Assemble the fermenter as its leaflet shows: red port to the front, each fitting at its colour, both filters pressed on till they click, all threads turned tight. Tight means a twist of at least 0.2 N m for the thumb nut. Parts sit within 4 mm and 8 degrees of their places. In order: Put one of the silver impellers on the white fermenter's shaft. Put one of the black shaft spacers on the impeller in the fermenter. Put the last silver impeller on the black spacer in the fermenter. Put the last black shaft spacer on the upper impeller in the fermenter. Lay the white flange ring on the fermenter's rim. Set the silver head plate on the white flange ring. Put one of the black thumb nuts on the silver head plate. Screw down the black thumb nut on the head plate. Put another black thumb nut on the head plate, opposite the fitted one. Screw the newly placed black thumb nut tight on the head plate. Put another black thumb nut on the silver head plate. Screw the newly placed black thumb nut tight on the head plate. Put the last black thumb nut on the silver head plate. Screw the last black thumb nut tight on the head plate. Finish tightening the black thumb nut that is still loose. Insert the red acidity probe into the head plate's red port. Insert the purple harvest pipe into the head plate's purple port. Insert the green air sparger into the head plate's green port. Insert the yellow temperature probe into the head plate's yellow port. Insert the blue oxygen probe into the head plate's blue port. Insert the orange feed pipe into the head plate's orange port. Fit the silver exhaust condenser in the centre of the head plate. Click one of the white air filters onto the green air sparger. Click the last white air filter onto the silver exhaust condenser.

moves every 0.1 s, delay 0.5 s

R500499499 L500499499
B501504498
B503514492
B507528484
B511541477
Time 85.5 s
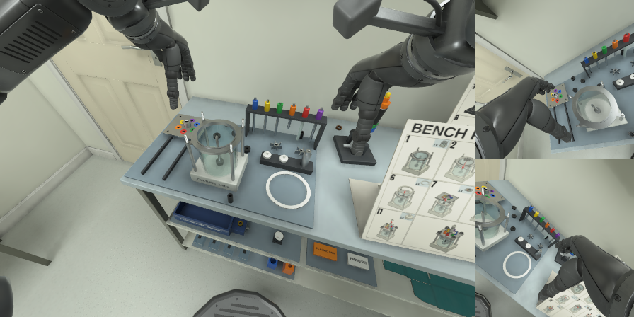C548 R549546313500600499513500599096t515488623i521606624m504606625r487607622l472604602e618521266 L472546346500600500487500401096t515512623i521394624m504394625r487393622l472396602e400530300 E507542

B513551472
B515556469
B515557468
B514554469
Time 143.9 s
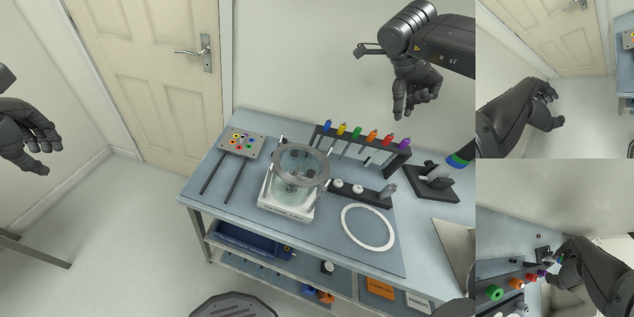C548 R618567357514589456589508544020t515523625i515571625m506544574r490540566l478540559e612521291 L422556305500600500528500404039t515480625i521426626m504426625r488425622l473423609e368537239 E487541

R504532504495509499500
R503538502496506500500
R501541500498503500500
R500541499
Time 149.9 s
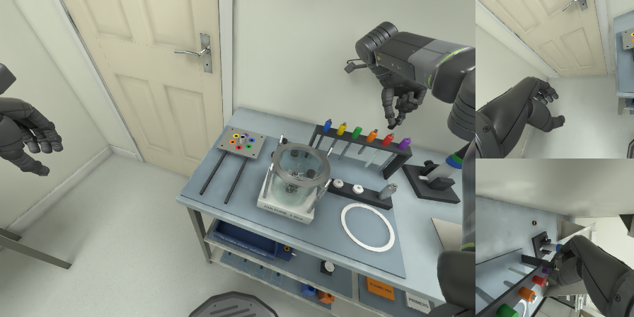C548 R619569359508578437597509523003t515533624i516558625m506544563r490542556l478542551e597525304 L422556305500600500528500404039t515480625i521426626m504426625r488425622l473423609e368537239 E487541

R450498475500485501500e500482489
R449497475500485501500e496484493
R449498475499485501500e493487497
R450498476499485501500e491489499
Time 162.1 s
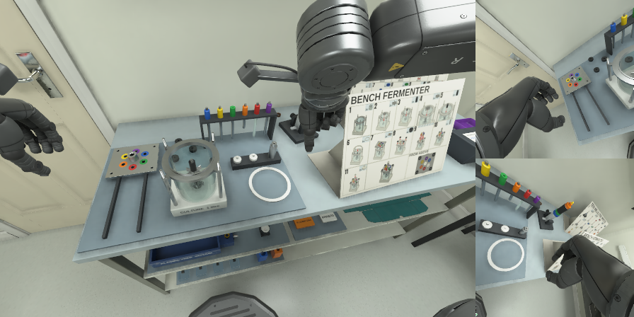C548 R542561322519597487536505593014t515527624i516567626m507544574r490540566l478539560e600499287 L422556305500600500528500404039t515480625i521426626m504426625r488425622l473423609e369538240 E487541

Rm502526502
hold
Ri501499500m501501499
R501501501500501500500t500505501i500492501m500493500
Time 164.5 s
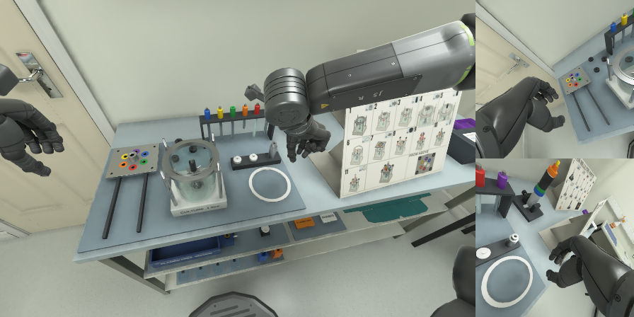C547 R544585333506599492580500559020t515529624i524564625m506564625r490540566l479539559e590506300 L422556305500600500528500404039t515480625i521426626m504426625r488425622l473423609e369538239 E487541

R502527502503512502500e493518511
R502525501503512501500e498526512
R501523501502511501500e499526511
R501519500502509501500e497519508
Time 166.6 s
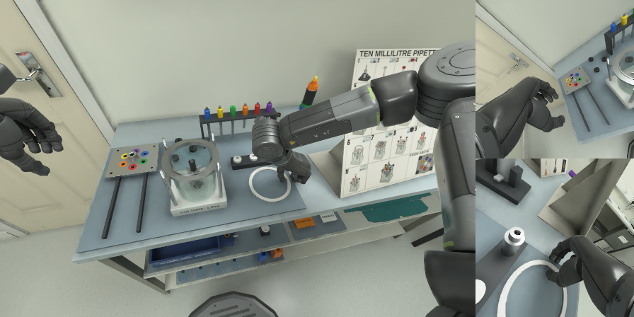C548 R546614337500600500598500520022t515528625i524565625m506565625r490541566l479539560e583526312 L422556305500600500528500404039t515480625i521426626m504426625r488425622l473423609e369537239 E487541

R518500503t501504499
R510500501t501503499
R504499500t500502500
hold
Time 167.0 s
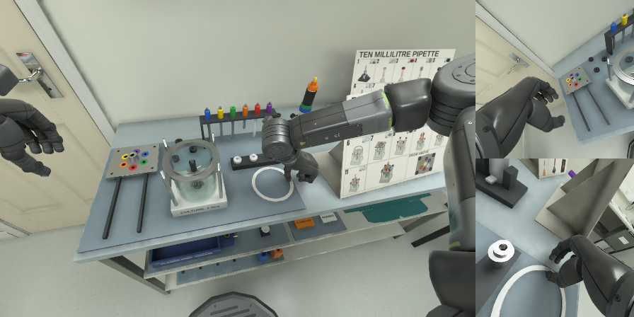C547 R552615338500600500598500520023t514527625i524565625m506565625r490541566l479539560e591528310 L422556305500600500528500404039t515480625i521426626m504426625r488425622l473423609e369538239 E487541

hold
R498499498
R495500497
R495503497t500499500
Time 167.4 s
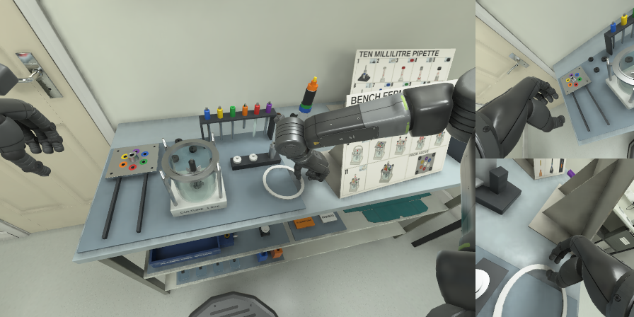C548 R559615340500600500598500520020t515530624i524565625m506565625r490541566l479539560e596529306 L422556305500600500528500404039t515480625i521426626m504426625r488425622l473423609e368538239 E487541

R497504498
R500503499t500498500
hold
hold
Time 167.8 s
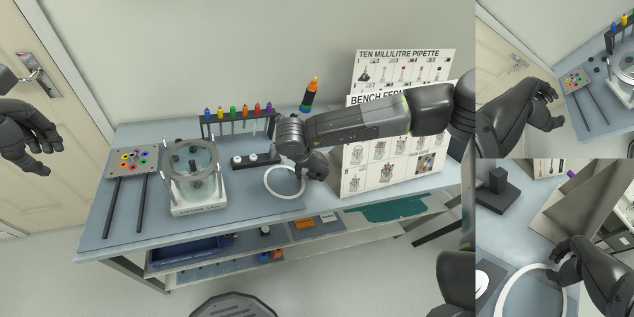C548 R559615339500600500598500520019t515531624i524565625m506565625r490541566l479539560e596529306 L422556305500600500528500404039t515480625i521426626m504426625r488425622l473423609e369538239 E487541

R500499499
hold
Rt500504500i500496500m500495500
hold
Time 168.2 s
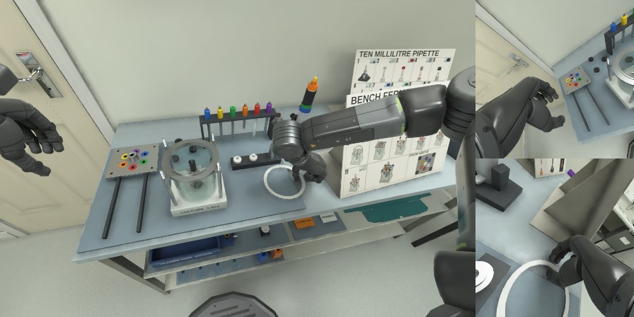C548 R558617339500600500598500520021t515529624i524565625m506565625r490541566l479539560e595530307 L422556305500600500528500404039t515480625i521426626m504426625r488425622l473423609e369538239 E487541

Rt500504500i500496500m500495500
Rt500504500i500495500m500495500
Rm500495500
Rt500503500i500495500m500495500
Rt500504500i500495500m500495500
Rt500502500i500495500m500499500
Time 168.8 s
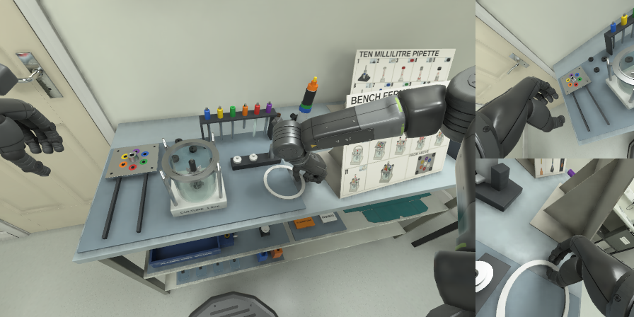C548 R558617339500600500598500520014t515532624i524562625m506560625r490541566l479539560e595530307 L422556305500600500528500404039t515480625i521426626m504426625r488425622l473423609e369538239 E487541

Rt500501500i500499500m500499499
Rt500506498i499498499m500497498r500500499l500500499
Rt501512496i498496498m500494497r500500497l500500497
Rt501511497
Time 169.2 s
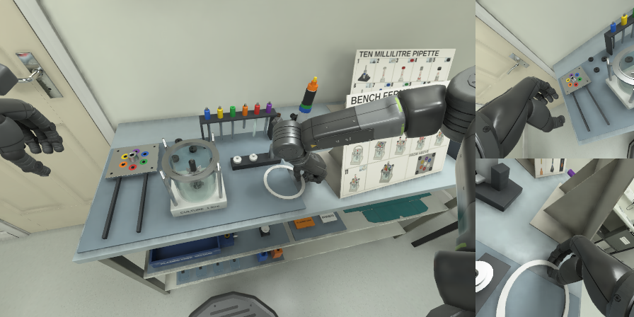C548 R558617339500600500598500520006t515535624i524556625m506555626r490541566l479539560e595530308 L422556305500600500528500404039t515480625i521426626m504426625r488425622l473423609e369538239 E487541

Ri499495498r500500497l501500497
Rm499494498r500500497l501501497
Rt500510497
Rr500500497l500500498
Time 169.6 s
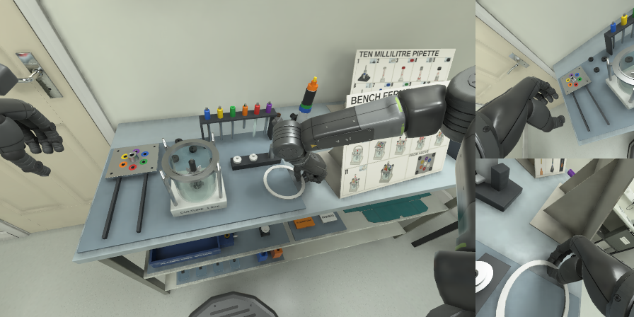C548 R558617339500600500598500520004t515536624i524555626m506555625r490541566l479539559e595530308 L422556305500600500528500404039t515480625i521426626m504426625r488425622l473423609e369538239 E487541

Rr500500497l500500498
R500497499
R500486499t501511496r500501497l500501498
R500471500i499495498
R499457500t500512496m500494497
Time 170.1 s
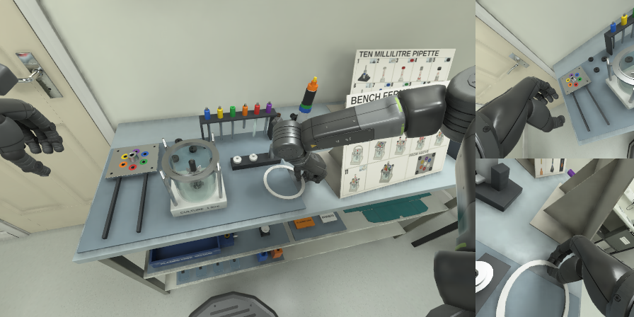C548 R558617339500600500598500520003t516536624i524555625m506554626r490540561l479540555e595530308 L422556305500600500528500404039t515480625i521426626m504426625r488425622l473423609e369538239 E487541

R497448499r499501499l500501499
R493444498e501473489
R489443497t501514495i499495498m499494497r499501499e496471490
R483445496t501515495i499494498m499493497r500502499
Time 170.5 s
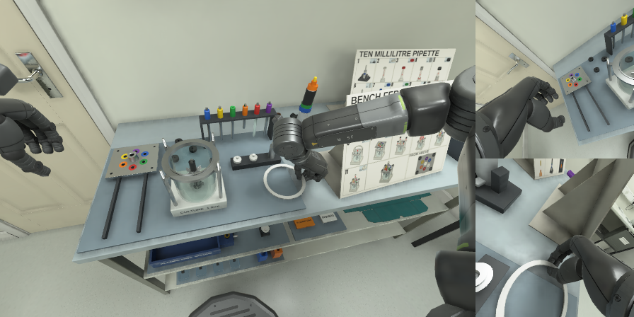C548 R558613339500600500598500520003t516536624i524555625m506554626r490541558l479540552e595529307 L422556305500600500528500404039t515480625i521426626m504426625r488425622l473423609e369538239 E487541

R476446495
R468452494e473467496
R462458492m499493496e464464496
R454466491e455462495
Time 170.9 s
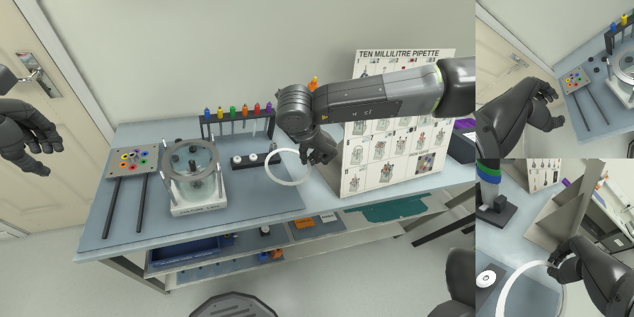C548 R555590339500600501598500520003t516536624i524554625m507554625r490542556l478541551e597517302 L422556305500600500528500404039t515480625i521426626m504426625r488425622l473423609e368538239 E487541

R450474490500500501500e453473499
R446483490e449481501
R445490489e446483498
R444493489e444487497
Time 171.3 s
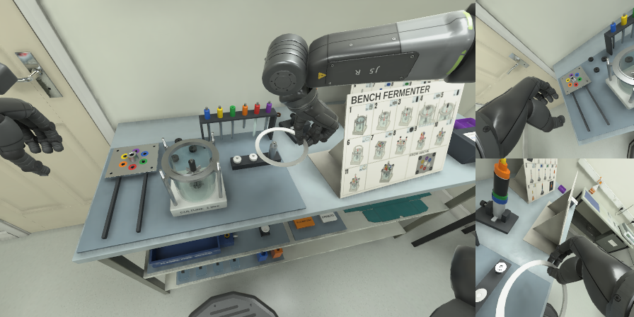C548 R545573337500600500598500520003t516536624i524554625m506554626r490543556l478541551e591508300 L422556305500600500528500404039t515480625i521426626m504426625r488425622l473423609e368537239 E487541

R444494489e446494498
R446496489e451502500
R450498490e454505499
R460500492
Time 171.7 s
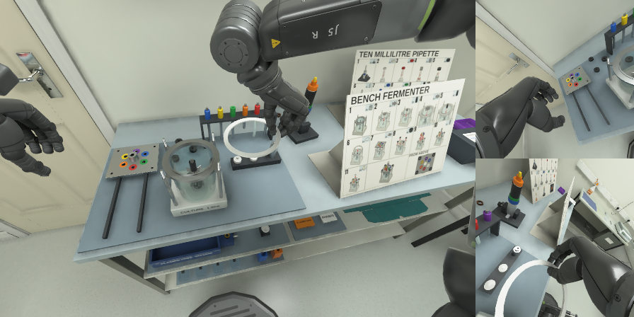C548 R525564334500600500598500520003t516536624i524554625m506553625r490543556l478541551e573497300 L422556305500600500528500404039t515480625i521426626m504426625r488425622l473423609e369537240 E487541

R472503494
R486502497500500501500
hold
hold
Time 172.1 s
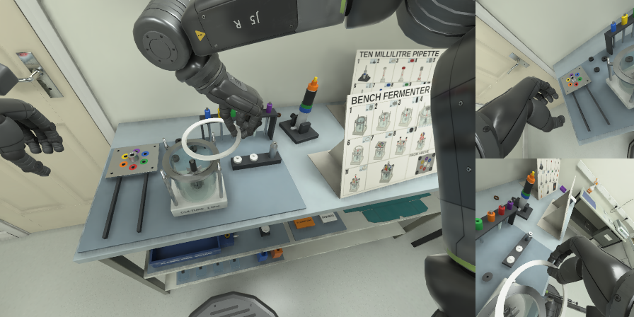C547 R502562330500600501598500520003t516536624i524554625m506553625r490543556l478541551e551494300 L422556305500600500528500404039t515480625i521426626m504426625r488425622l473423609e369538240 E487541

hold
hold
R501499499
Rt500515495m500494498
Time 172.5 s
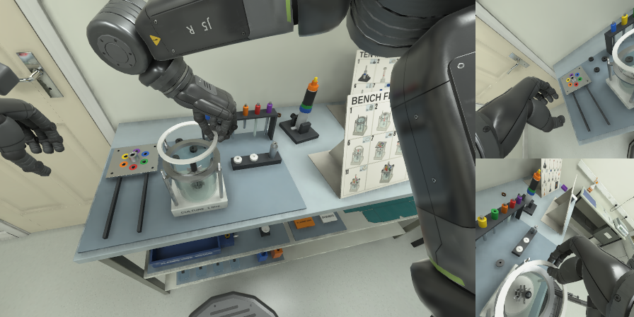C547 R492563329499600500598501519003t516536624i524554625m506553625r490543556l478541551e539496300 L422556305500600500528500404039t515480625i521426626m504426625r488425622l473423609e369537240 E487541

R502499499
hold
hold
hold
R501506499498500499500
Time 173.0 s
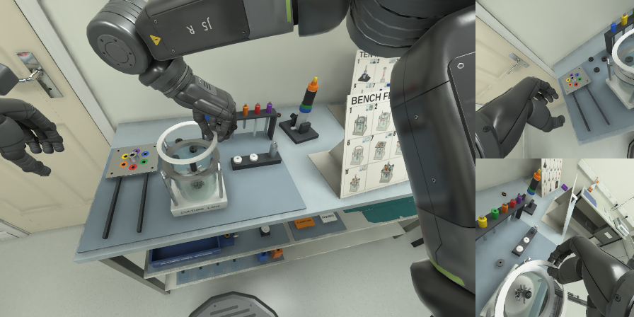C547 R492563328499600500598501520003t516536624i524554625m506553625r490543556l478541551e539497300 L422556305500600500528500404039t515480625i521426626m504426625r488425622l473423609e369538240 E487541

R501514500497500498500
R501519500
R501518500
R501517499500500500500
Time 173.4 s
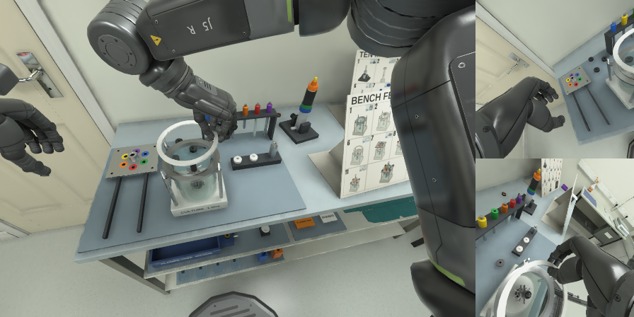C547 R492563328499600500598501520003t515537624i524554625m506554626r490543556l478541551e539496300 L422556305500600500528500404039t515480625i521426626m504426625r488425622l473423609e369538240 E487541

R501515499
R501510499
Rm500492496
hold
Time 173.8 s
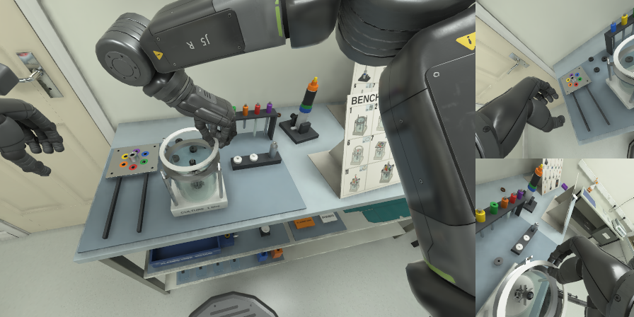C548 R492569328501600497598500520003t515537624i524554625m506554626r490543556l478541551e538499302 L422556305500600500528500404039t515480625i521426626m504426625r488425622l473423609e369538240 E487541

hold
R501499499
R502500499
R502502499
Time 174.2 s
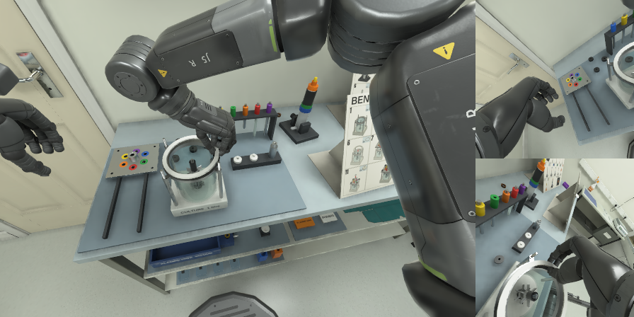C548 R492574328501600497598499520003t515537624i524554625m506554626r490543556l478541551e537502303 L422556305500600500528500404039t515480625i521426626m504426625r488425622l473423609e369538240 E487541

R502502499
R502501499
R501499499
hold
hold
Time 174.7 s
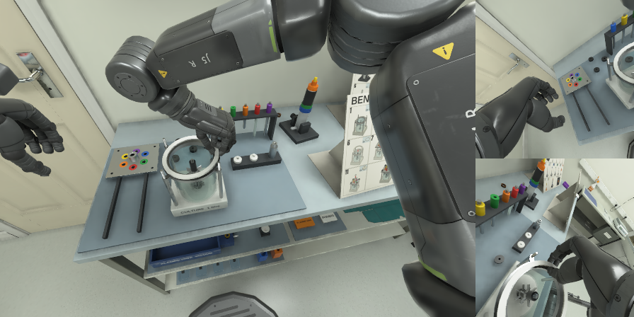C547 R492575328501600497598499520003t515536624i524554625m507554626r490543556l478541551e537502304 L422556305500600500528500404039t515480625i521426626m504426625r488425622l473423609e369538240 E487541

hold
hold
hold
Rt501513495i498495498m499493496
Rt500506498i499498499m499497498
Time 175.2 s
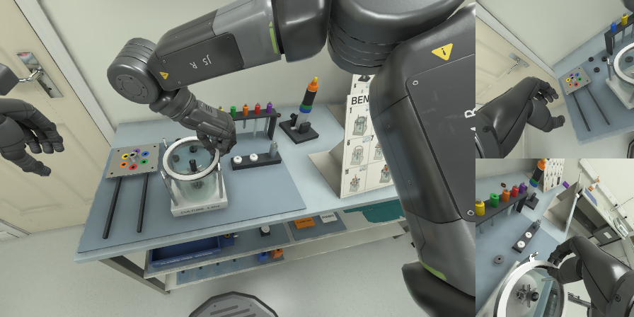C547 R492575328501600497598499520003t515536624i524554625m507554626r490543556l478541551e537502304 L422556305500600500528500404039t515480625i521426626m504426625r488425622l473423609e369538240 E487541

Rt500499500i501500500m500501500
Ri501501500
Rt500499500i500502500m500502500
Rt500498500i500502500m500502500
Rt500496500i500504500m500504500
Rt500493500i500507500m500509500r500498504l500500503
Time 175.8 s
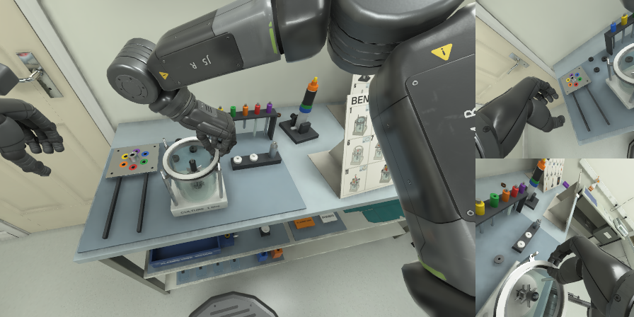C547 R492575328501600497598499520004t515536624i524555625m507554626r490543556l478541551e537502304 L422556305500600500528500404039t515480625i521426626m504426625r488425622l473423609e369538240 E487541

Rt500495500m500507500r500499503l500499503
Rt500499500r500498507l501498506
Rm499501500r500499504l500499504
Rr500500504l500500503
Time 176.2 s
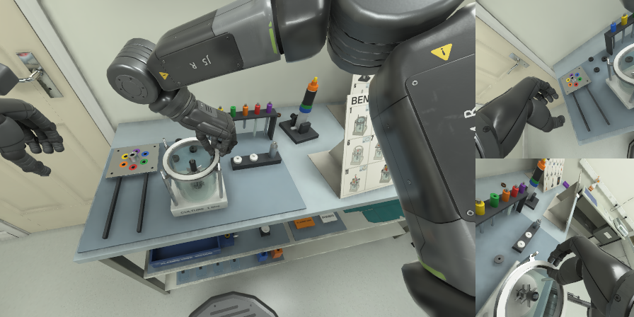C547 R492575328501600497598500520008t515534624i524557625m507557626r490543556l478541551e537502304 L422556305500600500528500404039t515480625i521426626m504426625r488425622l473423609e369538240 E487541

Rr500500502l500500502
Ri499500500r500500502
hold
Rr500499501l501500501
